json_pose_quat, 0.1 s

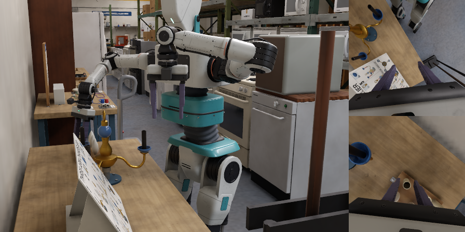R 410 -379 88, 20 2 -98, 14 -99 1, 49. L 380 260 328, 0 0 -100, -71 71 0, 78. Base. Camera 1129 1210 597, -62 -76 -22, -77 63 0
{"right": {"position": [0.410, -0.379, 0.088], "rotation": [0.004, -0.992, -0.068, -0.102], "gripper": 0.049}, "left": {"position": [0.380, 0.260, 0.328], "rotation": [0.000, -0.382, 0.924, -0.001], "gripper": 0.078}, "base": [0.000, 0.000, 0.000]}

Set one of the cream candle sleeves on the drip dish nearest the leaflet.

{"right": {"position": [0.410, -0.378, 0.082], "rotation": [0.005, -0.992, -0.068, -0.103]}, "left": {"position": [0.380, 0.259, 0.329], "rotation": [0.001, -0.382, 0.924, -0.002]}}
